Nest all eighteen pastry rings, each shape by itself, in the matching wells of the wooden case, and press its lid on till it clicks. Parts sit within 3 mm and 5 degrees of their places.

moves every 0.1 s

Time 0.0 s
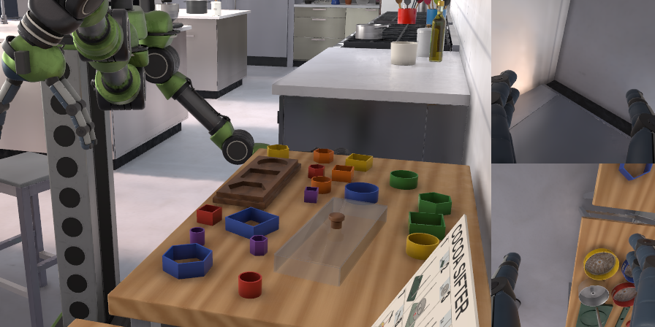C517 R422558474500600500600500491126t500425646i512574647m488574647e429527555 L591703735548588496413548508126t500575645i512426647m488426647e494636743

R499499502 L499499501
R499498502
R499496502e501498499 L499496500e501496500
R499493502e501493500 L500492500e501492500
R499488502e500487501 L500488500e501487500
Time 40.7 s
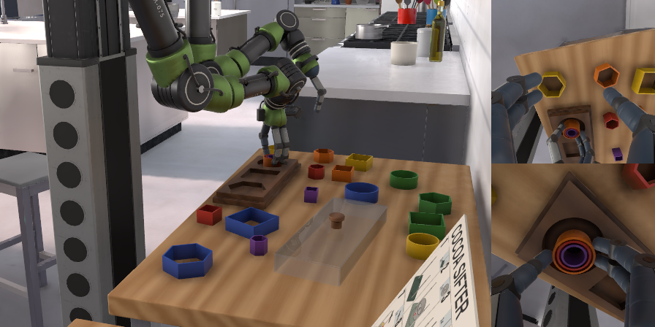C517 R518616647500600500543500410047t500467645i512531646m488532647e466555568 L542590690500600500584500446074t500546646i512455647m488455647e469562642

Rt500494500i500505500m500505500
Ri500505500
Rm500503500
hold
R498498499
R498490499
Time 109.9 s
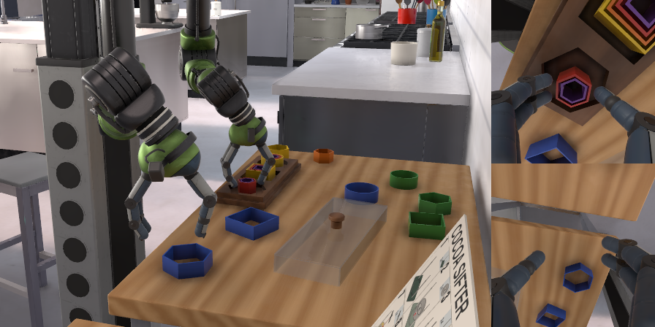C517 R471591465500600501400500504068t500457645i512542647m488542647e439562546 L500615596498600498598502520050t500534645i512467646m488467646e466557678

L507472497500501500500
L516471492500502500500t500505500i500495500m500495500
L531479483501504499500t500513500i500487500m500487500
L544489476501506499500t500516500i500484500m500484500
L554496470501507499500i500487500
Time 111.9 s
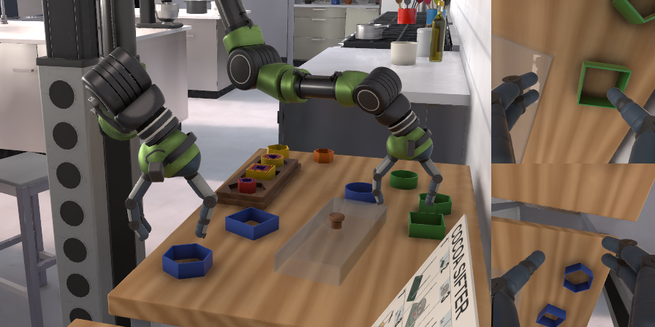C517 R471591465500600501400500504068t500457645i512542647m488542647e439562546 L585610549499600501598501481083t500551645i512450647m488451646e504551614

L535506480499505499500
L524505487
L513503493499502500500
hold
hold
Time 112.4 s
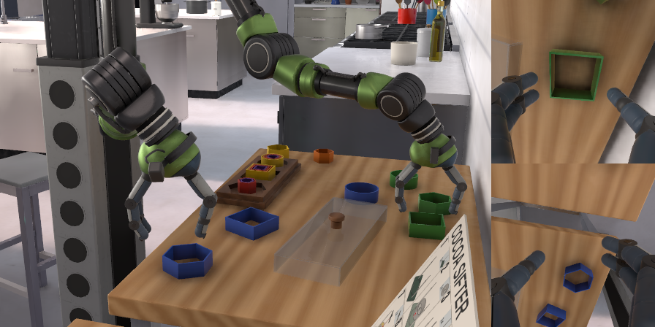C517 R471591465500600501400500504068t500457645i512542647m488542647e439562546 L593612544499600500597501477083t500551645i512450647m488451646e514543607

hold
hold
L501506503
L502513504500499499500
L502518504
L501518503t500498500m500501500
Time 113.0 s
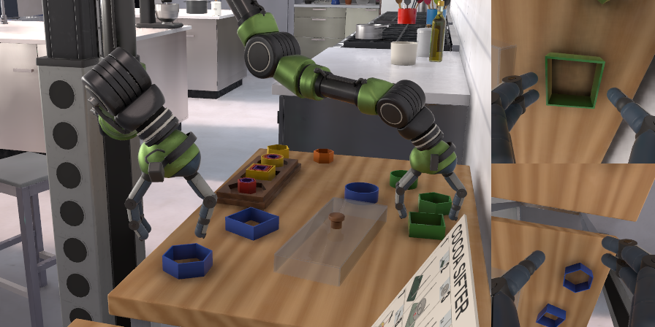C517 R471591465500600501400500504068t500457645i512542647m488542647e439562546 L594617545500600500598500478083t500551645i512450647m488451646e515543607

L500514502t500495500i500503500m500503500
L500510502t500498500i500502500m500502500
hold
hold
hold
L499499501t500495500i500504500m500505500
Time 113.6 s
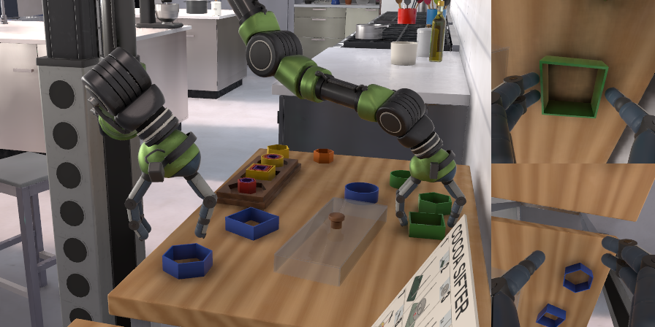C517 R471591465500600501400500504068t500457645i512542647m488542647e439562546 L594620545500600500598500478079t500548645i512452647m488452646e516542606

Lt500494500i500505500
Li500505500m500505500
Lt500496500i500505500m500505500
Li500502500m500502500
Lt500489500i500508500m500508500
Lt500481497i500513499m500514499
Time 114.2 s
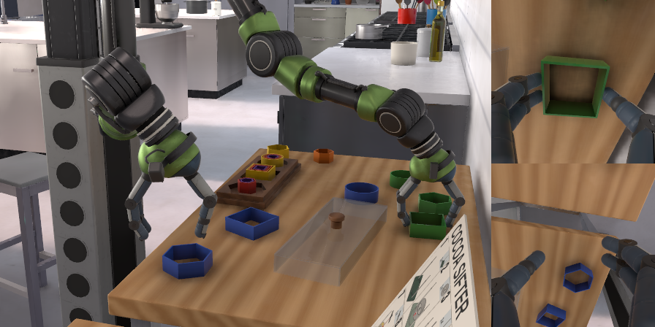C517 R471591465500600501400500504068t500457645i512542647m488542647e439562546 L594620545500600500598500478067t500542645i512458647m488458646e515542606

Lt500479496i500515498m500516498
L499497501t500482497
L499489501t500486498i500512499m500513499
L498478502t500489499i500510499m500510499
L492467508t500491499i500508499m500509499
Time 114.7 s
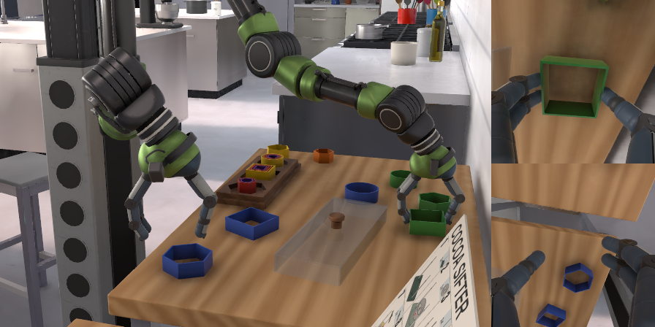C517 R471591465500600501400500504068t500457645i512542647m488542647e439562546 L594618545500600500598500478064t500540645i512458647m488458647e515543607

L483462516t500492500i500507500m500508500
L469466528500501501500
L457475538500502501500
L449483545500502501500t500490499i500508499
L446489548500502501500m500509499
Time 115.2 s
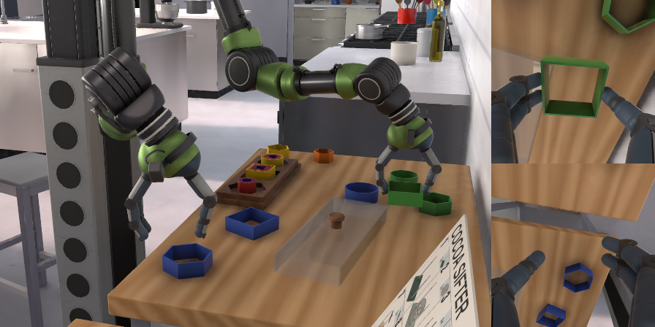C517 R471591465500600501400500504068t500457645i512542647m488542647e439562546 L582605556500600500597500477065t500541645i512458647m488458647e501554619

L445492549500502500500
L445494549500502500500
L445496549501502501500
L445497549501502501500
L445499549501502501500
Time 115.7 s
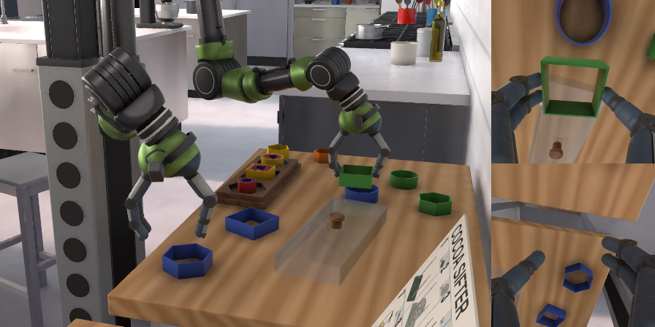C517 R471591465500600501400500504068t500457645i512542647m488542647e439562546 L559602576501600500596499474065t500541645i512458646m488458647e480562639

L445499549500502501500
L445500549500502501500
L445501549500502501500t500491499i500507500m500508499
L445502548500502500500
L446503548500502500500
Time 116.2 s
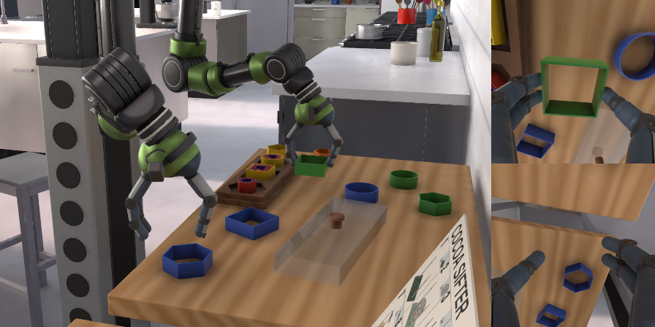C517 R471591465500600501400500504068t500457645i512542647m488542647e439562546 L537603596500600500596500471065t500541645i512458647m488458647e458560660

L446504548501502500500
L446505547501502501500
L450506544500502501500
L456507539500502500500
L466507530
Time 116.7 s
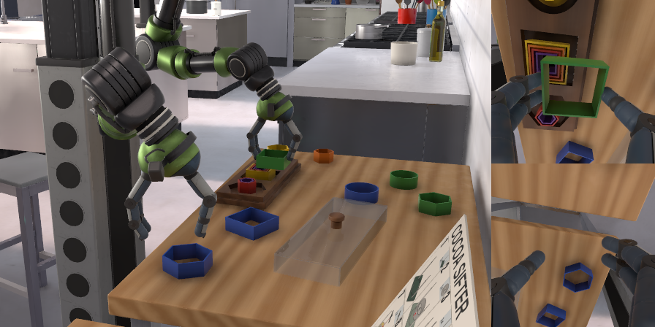C517 R471591465500600501400500504068t500457645i512542647m488542647e439562546 L516605615500600500595500468065t500541645i512458647m488458647e437548681

L476506521
L486503512
hold
L498501502500500501500
hold
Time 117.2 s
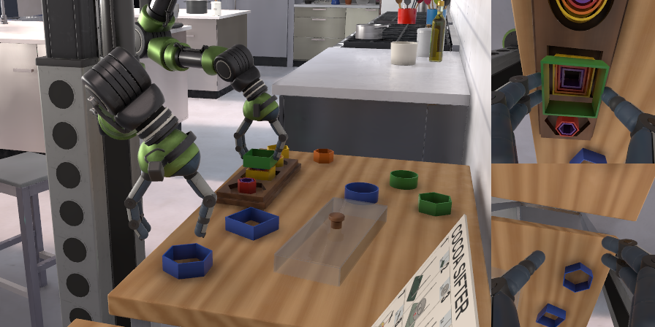C517 R471591465500600501400500504068t500457645i512542647m488542647e439562546 L509606621500600500595500468065t500541645i512458647m488458647e432543687

hold
hold
L500507501500501500500
L500514501
L500520501
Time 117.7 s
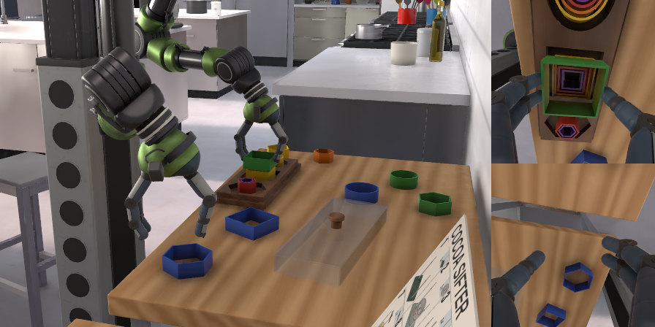C517 R471591465500600501400500504068t500457645i512542647m488542647e439562546 L509608621500600500594500467065t500541645i512458647m488458647e431543686

L500521501
L499518501
L499514500
L499509500
L500506500t500493499i500506499m500506499
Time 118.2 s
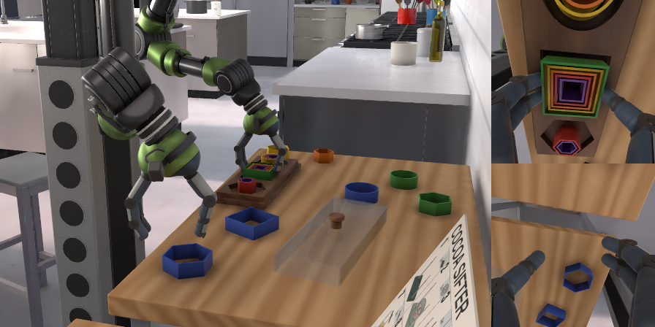C517 R471591465500600501400500504068t500457645i512542647m488542647e439562546 L509616621500600500594500467065t500541645i512458647m488458647e432543686

Lt500497500i500502500m500502500
Lt500501500i500499500m500499500
Lt500502500i500498500m500498500
Lt500504500i500497500m500497500
Lt500504500i500496500m500496500
Lt500507500i500495500m500495500
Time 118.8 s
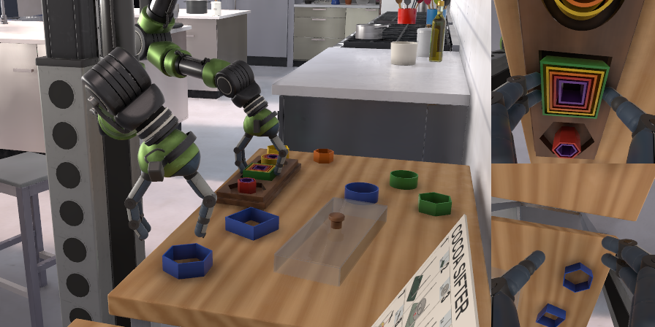C517 R471591465500600501400500504068t500457645i512542647m488542647e439562546 L509616621500600500594500467072t500544645i512455647m488455647e432544685

hold
Li500498500m500498500
Lt500501500
L500498500
L500490501
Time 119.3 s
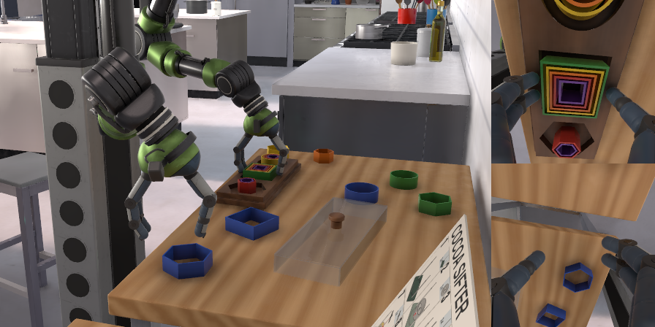C517 R471591465500600501400500504068t500457645i512542647m488542647e439562546 L509616621500600500594500467081t500550645i512452647m488452647e432544685

L501481501
L507473500500498500500
L516471500500495500500t500501500i500499500m500499500
L533478500500489500500
L549488500500484500500
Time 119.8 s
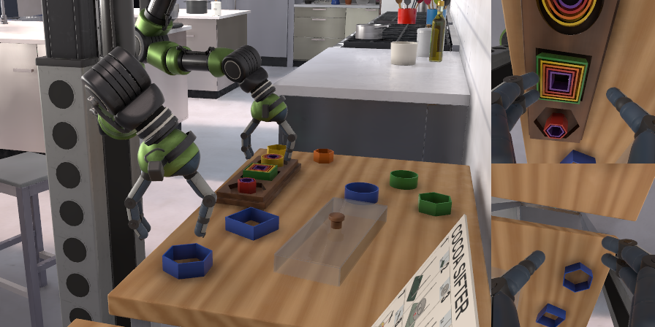C517 R471591465500600501400500504068t500457645i512542647m488542647e439562546 L516606621500600500597500474082t500550645i512451647m488451647e431545680

L560496499500480500500
L565500500500479500500
L566501500501478500500
L566501501501478499500
L565501500501478499500
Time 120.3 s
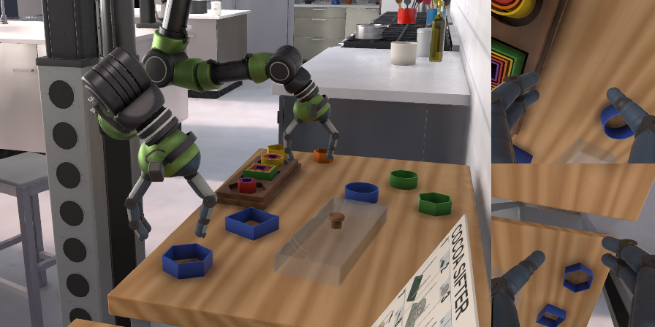C517 R471591465500600501400500504068t500457645i512542647m488542647e439562546 L543607620499600500600501505082t500550645i512451647m488451647e446558660

L565501500500479499500
L565502500500479499500
L565502500500479500500
L565503500501478500500
L564503500501478499500
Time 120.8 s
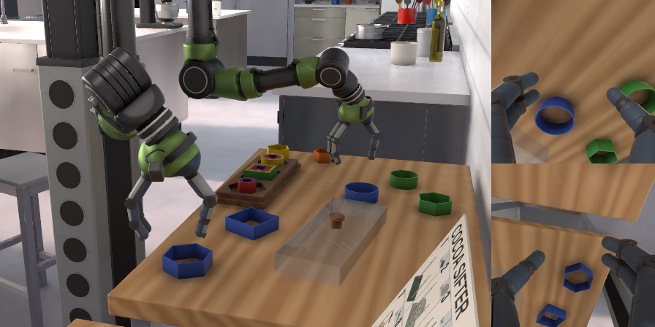C517 R471591465500600501400500504068t500457645i512542647m488542647e439562546 L570608620499600500594501535082t500550645i512451647m488451647e472563646

L564505500500479499500
L563505500500479499500
L558506500500481499500
L552506501501483499500
L540506501500487499500
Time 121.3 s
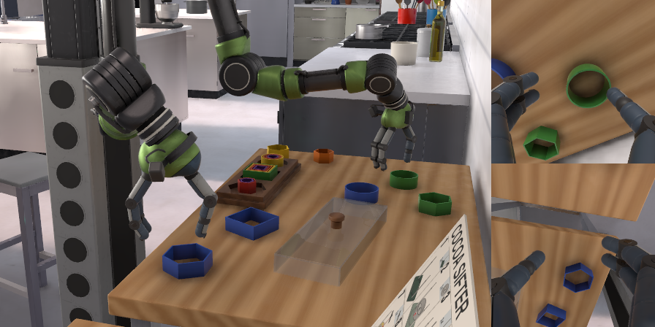C517 R471591465500600501400500504068t500457645i512542647m488542647e439562546 L595611620499600500580500560082t500550645i512451647m488451647e498559638

L528505501500490499500
L515503500
hold
hold
hold
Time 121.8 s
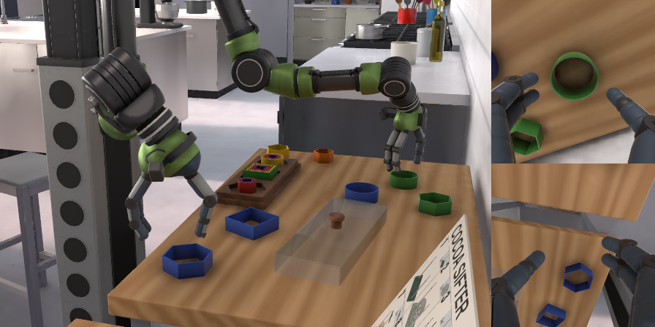C517 R471591465500600501400500504068t500457645i512542647m488542647e439562546 L601612619500600500576500565082t500550645i512451647m488451647e505556635

hold
L500507503
L500514504
L500519504
L499518503t500499500
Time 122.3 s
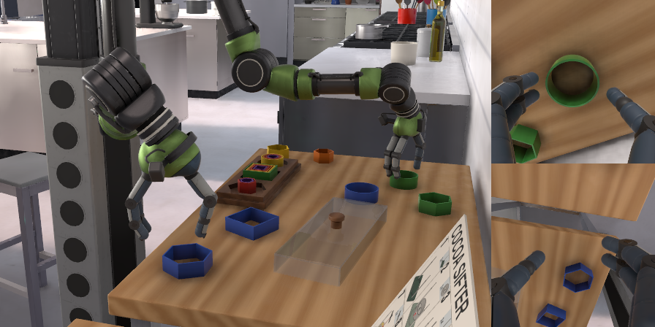C517 R471591465500600501400500504068t500457645i512542647m488542647e439562546 L601617620500600500576500565082t500550645i512451647m488451647e505556635

L499514502t500495500i500504500m500504500
L499510501t500497500i500502500m500502500
Lt500493500i500505500m500506500
Lt500501500i500501500m500501500
Lt500501500
Lt500496500i500504500m500504500
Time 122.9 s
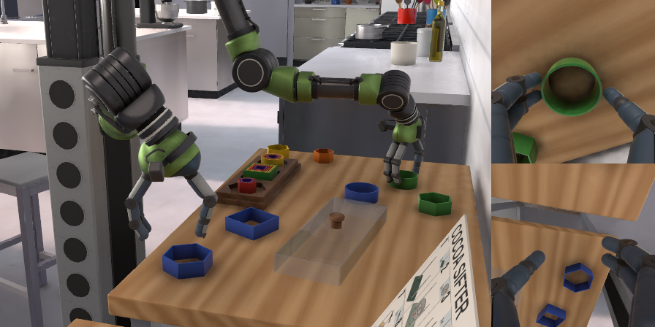C517 R471591465500600501400500504068t500457645i512542647m488542647e439562546 L601620620500600500576500565075t500547645i512455647m488455647e506556635

Lt500495500i500505500m500505500
Lt500495500
Lt500499500i500501500m500501500
Lt500493500i500505500m500505500
Lt500484498i500512499m500512499
L499498501t500477495i500517497m500517497
L499489501t500481496i500515498m500515498
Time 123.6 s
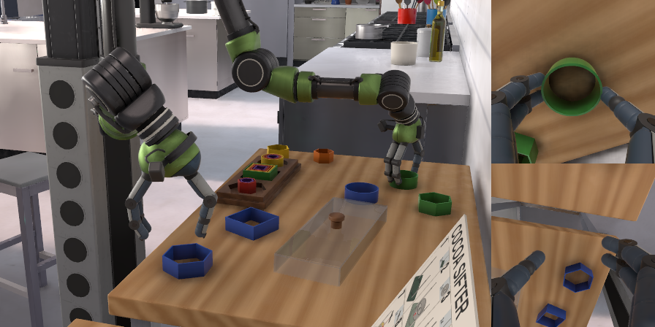C517 R471591465500600501400500504068t500457645i512542647m488542647e439562546 L601620620500600500576500565063t500539645i512459647m488460647e506556636

L498479501t500483497i500514498
L491467503t500487498i500512499m500512499
L480462506t500490499i500510499m500510499
L463467512t500491499i500508499m500508499
L448475516t500492499
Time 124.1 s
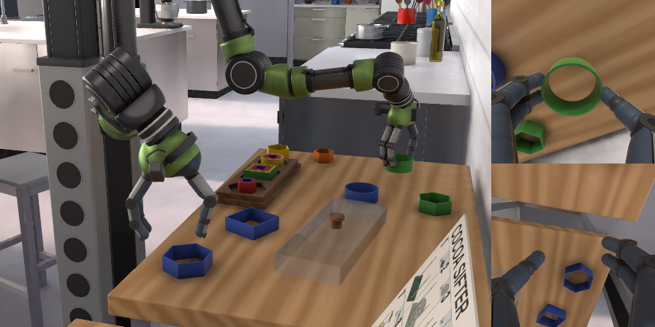C517 R471591465500600501400500504068t500457645i512542647m488542647e439562546 L596608622501600500576499565063t500540645i512459647m488460647e500558637

L438484519
L434489520500500501500
L432493521
L432496521
L432497521
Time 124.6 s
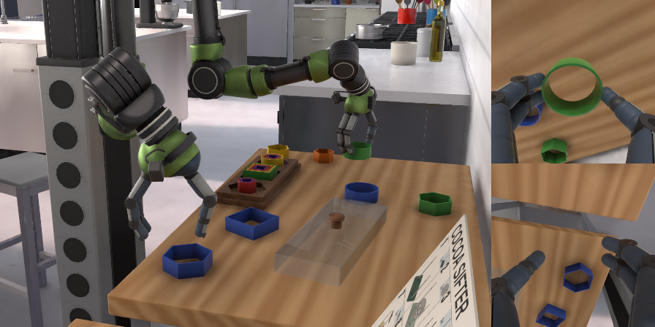C517 R471591465500600501400500504068t500457645i512542647m488542647e439562546 L569603630501600500576500565063t500540645i512459646m488460646e475562645

L432498521
L432500521
L433501521
L433503520
L434504520
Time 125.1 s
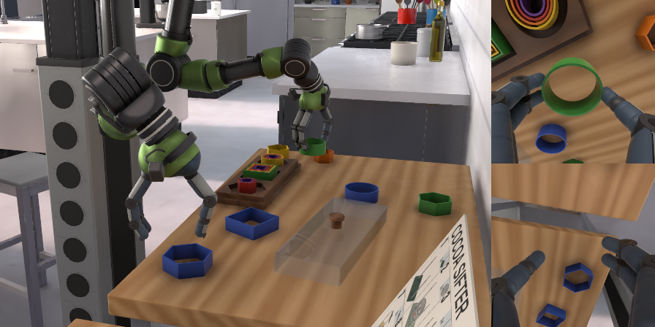C517 R471591465500600501400500504068t500457645i512542647m488542647e439562546 L541603639500600500576500565063t500540645i512459646m488460646e447558655

L438505519
L445506517
L458506513
L470506509
L483504506
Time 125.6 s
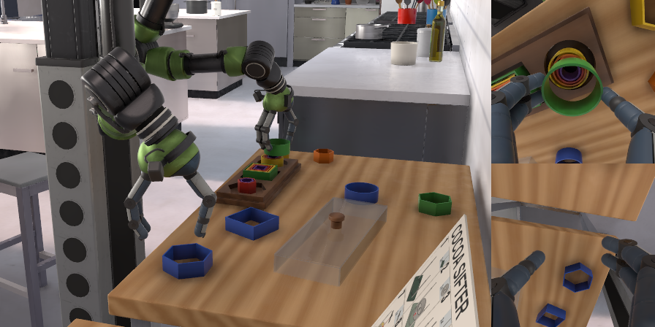C517 R471591465500600501400500504068t500457645i512542647m488542647e439562546 L521606645500600500576500565063t500540645i512459646m488460646e426548663

L492502503
hold
hold
hold
L500507501
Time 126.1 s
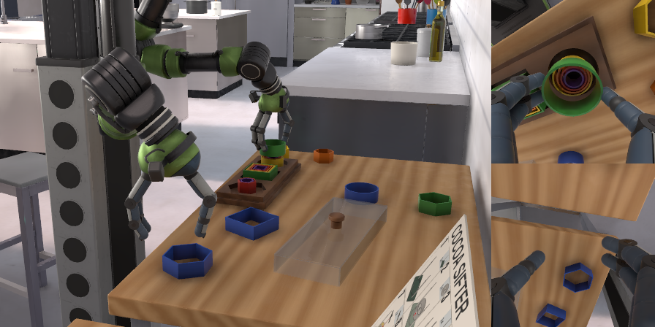C517 R471591465500600501400500504068t500457645i512542647m488542647e439562546 L518606646500600500576500565063t500540645i512459646m488460646e424547663

L500515501
L500521501
L500522500
L500519500
L500515500
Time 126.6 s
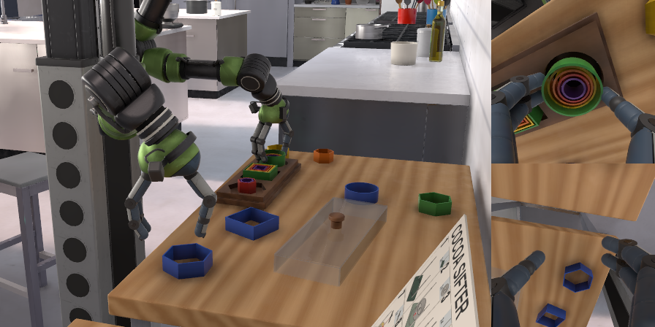C517 R471591465500600501400500504068t500457645i512542647m488542647e439562546 L518614646500600500576500565063t500540645i512459646m488460646e424547663

L500509501
L500505501t500493500i500506500m500506500
Lt500498500i500502500m500502500
L500501500t500501500i500499500m500499500
Lt500502500i500498500m500498500
Lt500503500i500497500m500497500
Lt500504500i500495500m500495500
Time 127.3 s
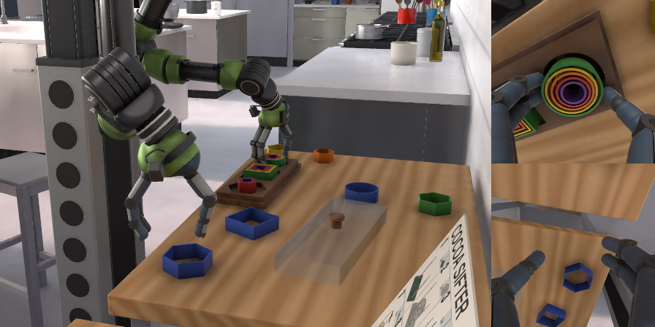C517 R471591465500600501400500504068t500457645i512542647m488542647e439562546 L518616646500600500576500565069t500543645i512457647m488457647e425548663

Lt500506500i500495500m500494500
Lm500496500
hold
hold
L500498501
L500489501
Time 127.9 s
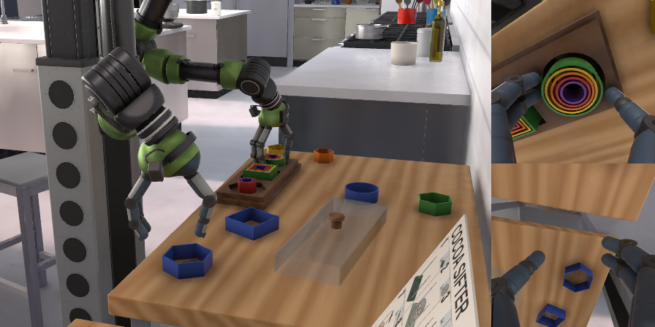C517 R471591465500600501400500504068t500457645i512542647m488542647e439562546 L518616646500600500576500565078t500549645i512453647m488453647e425548663

L501479500500499500500
L509472500500496500500
L519472500500492500500t500495500i500504500m500504500
L534480502500486500500t500494500i500505500m500505500
L546490505500481500500i500505500m500505500
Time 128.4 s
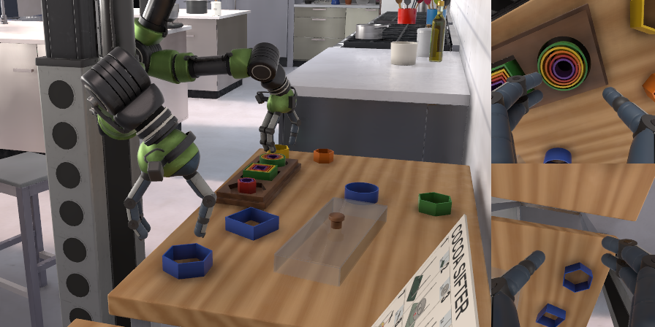C517 R471591465500600501400500504068t500457645i512542647m488542647e439562546 L526606647500600500569500573071t500544645i512456647m488456647e429551660

L552498510500477500500t500499500i500501500m500501500
L552501516500475500500t500493500i500505500m500505500
L547503523500475500500t500498500i500503500m500503500
L542504529500475500500t500494500i500505500m500505500
L537505536501475500500t500501500i500501500m500501500
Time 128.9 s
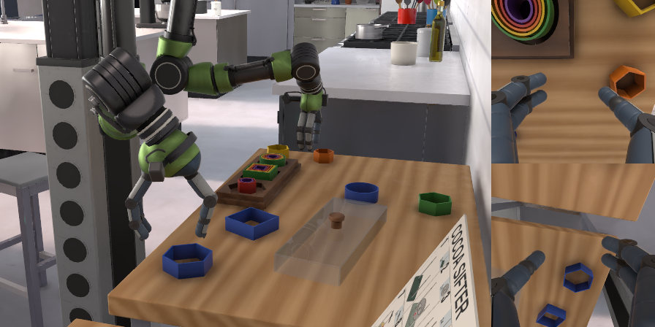C517 R471591465500600501400500504068t500457645i512542647m488542647e439562546 L546608654500600499539501592061t500539645i512461647m488461647e452560649

L532506541501476500500
L526508544501477500500i500499500m500499500
L520509543501480500500
L514509536501484500500
L508508527501489500500
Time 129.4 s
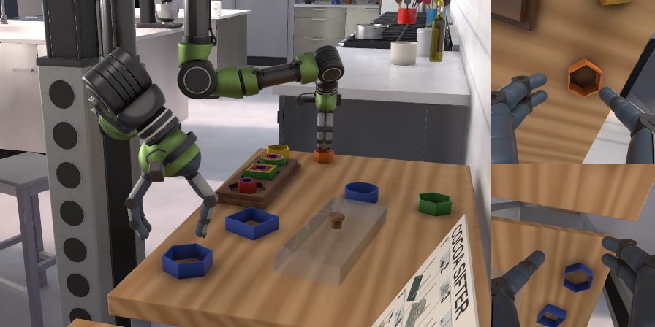C517 R471591465500600501400500504068t500457645i512542647m488542647e439562546 L556611671499600500511500599063t500541645i512460647m488461647e468562646

L504505516500493499500
hold
hold
hold
L498506501
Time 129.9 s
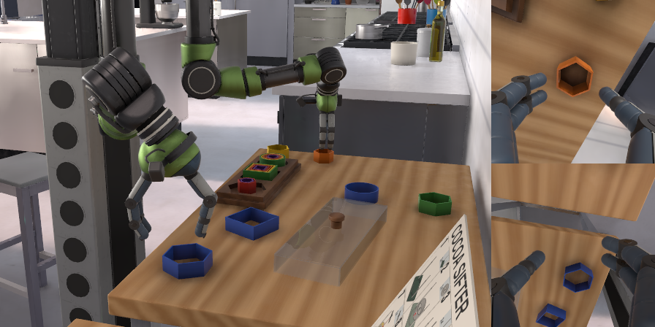C517 R471591465500600501400500504068t500457645i512542647m488542647e439562546 L557612674500600500506500600063t500541645i512460647m488461647e470562646

L497513501500499500500
L497519502
L498519501
L499515501t500496500i500503500m500503500
L499510500t500498500i500502500m500502500
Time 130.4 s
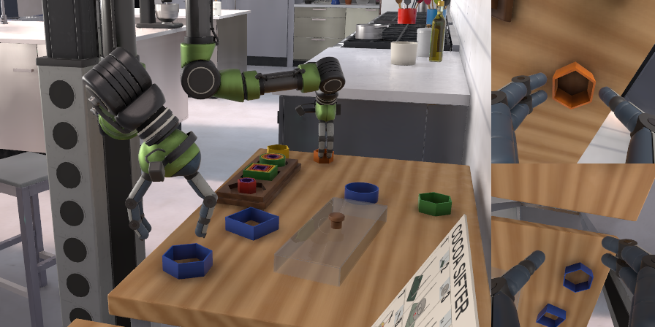C517 R471591465500600501400500504068t500457645i512542647m488542647e439562546 L556619674500600500505500600061t500539645i512461647m488461647e470562646

Lt500494500i500504500m500504500
Lt500500501i500501500m500501500
Lt500501500
Lt500496500i500504500m500504500
Li500505500m500505500
Li500505500m500505500
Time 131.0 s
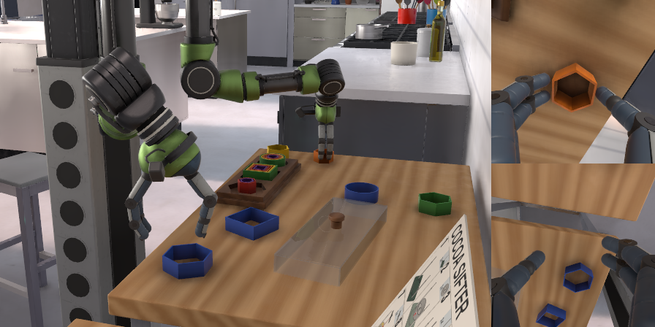C517 R471591465500600501400500504068t500457645i512542647m488542647e439562546 L556620674500600500505500600054t500536646i512464647m488465647e470562646

Lt500496500i500505500m500505500
Lt500493498i500505499m500505499
Lt500484496i500511498m500511498
L499498501t500479493i500515496m500516496
L499490501t500482495i500514497m500514497
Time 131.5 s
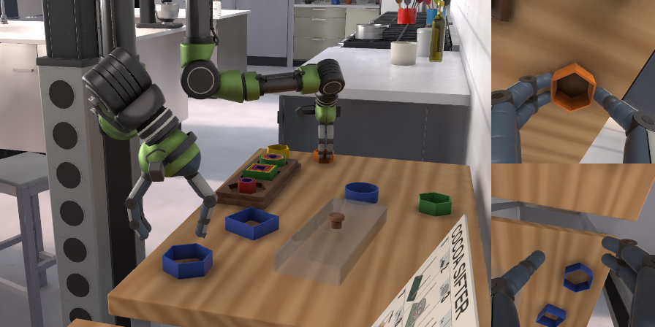C517 R471591465500600501400500504068t500457645i512542647m488542647e439562546 L556620674500600500505500600044t500530645i512469647m488469647e470562646

L498479499t500484496
L494468493500504500500t500486497
L488462484500508500500t500487497i500513497m500513497
L479466472500514500500t500488498i500512498m500512498
L471474461500519500500i500511498
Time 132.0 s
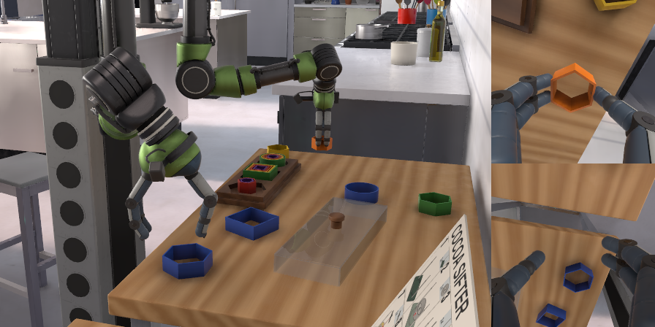C517 R471591465500600501400500504068t500457645i512542647m488542647e439562546 L553608669500600500513500599045t500531645i512469646m488469646e465562646

L467483455500522500500t500488498m500511498
L465488452500523500500i500510498m500510498
L465492451500524501500t500489498i500509498m500509498
L465495451499524501500
L465497451499524501500t500490498i500508498
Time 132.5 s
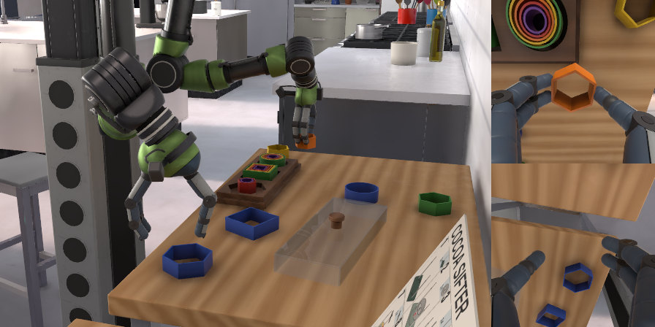C517 R471591465500600501400500504068t500457645i512542647m488542647e439562546 L539603650500600501544499590045t500531645i512469646m488469647e448559652

L465498451499524500500m500508498
L464499451499524500500
L464499451499524500500
L464501451499524501500
L465501451499524501500
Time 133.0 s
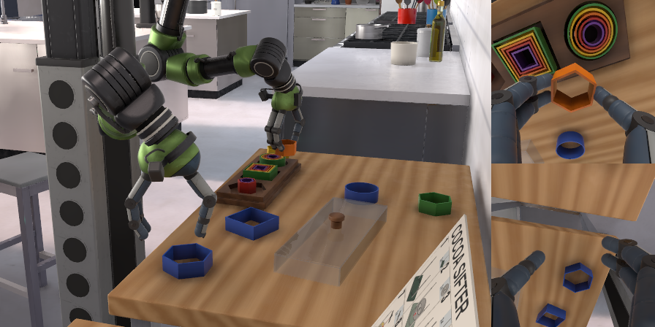C517 R471591465500600501400500504068t500457645i512542647m488542647e439562546 L524602629501600501572499569045t500531645i512469646m488469646e444555669

L465503451499525501500
L465504450499525501500t500489497i500509498m500509498
L465505450499524501500
L465506451499524501500
L467507454498522501500t500488498m500510498
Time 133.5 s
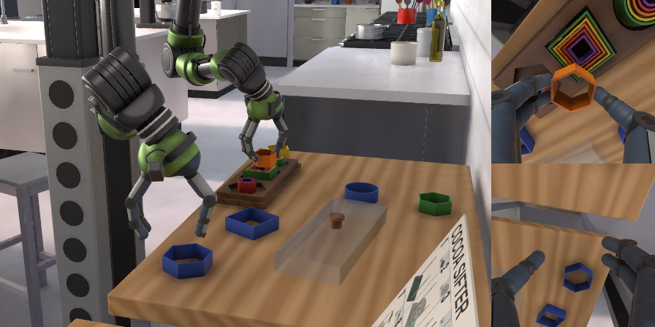C517 R471591465500600501400500504068t500457645i512542647m488542647e439562546 L510603609501600501592499540045t500531645i512469646m488469646e458555679

L471508459499520501500i500510498
L477508467499515501500m500511498
L483506477499511501500
L490504487m500510498
hold
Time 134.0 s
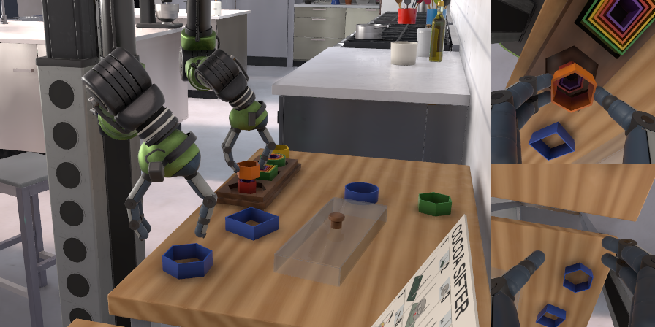C517 R471591465500600501400500504068t500457645i512542647m488542647e439562546 L501606596500600501598500520045t500531645i512469646m488469646e467557677

Lt500489497i500509498m500509498
Lt500489498
hold
hold
L499501501
L499503501500501500500
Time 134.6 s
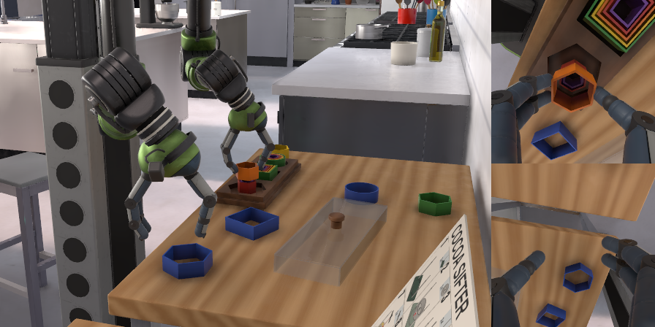C517 R471591465500600501400500504068t500457645i512542647m488542647e439562546 L501607596500600500598500519045t500531645i512469646m488469646e467557676

L499508501
L500513501
L500518501
L500520501
L499518501
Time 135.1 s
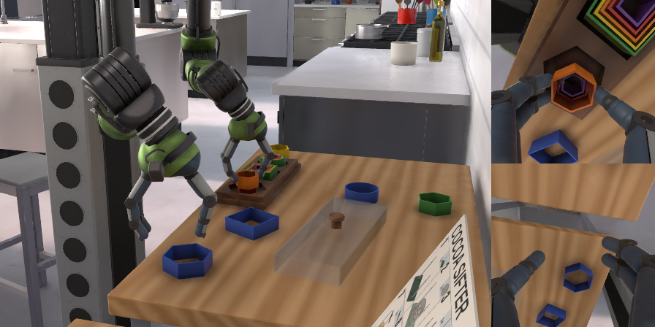C517 R471591465500600501400500504068t500457645i512542647m488542647e439562546 L501613596500600500598500518045t500531645i512469646m488469646e467557677

L499514501
L499509501
L500505500t500492498i500506499m500506499
L500503500t500497500i500502500m500502500
Lt500501500i500499500m500499500
